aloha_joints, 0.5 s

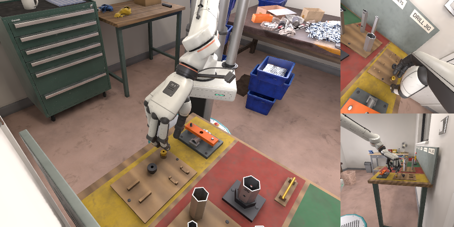R joints 1 8 114 -48 36 51, 643 -67 75, 1 0 -100, 83 -55 1, 34, tips 21 39 177, 34 94 178, 9 94 178, -14 57 94, -30 56 85. Torso joints 430. Base. Camera 1096 -1 556, -76 -12 -64, -17 99 2
[0.023, 0.133, 1.985, -0.831, 0.631, 0.896, 0.25, 0.021, 0.039, 0.177, 0.034, 0.094, 0.178, 0.009, 0.094, 0.178, -0.014, 0.057, 0.094, -0.030, 0.056, 0.085, 0.430, 0.000, 0.000, 0.000]

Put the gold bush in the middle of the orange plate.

[0.022, 0.139, 1.981, -0.863, 0.636, 0.925, 0.25, 0.021, 0.038, 0.177, 0.034, 0.094, 0.178, 0.009, 0.094, 0.177, -0.014, 0.057, 0.093, -0.029, 0.056, 0.084, 0.430, 0.000, 0.000, 0.000]
